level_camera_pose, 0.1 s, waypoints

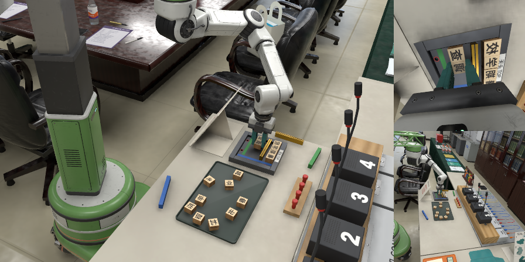R 277 1004 1253, 0 100 0, 90 0 -43, 29. Base. Camera 1042, 2 61 80, 100 -3 0
R569751563500600500590500457029 B500500500

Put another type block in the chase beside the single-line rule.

R569752564500600500591501458033
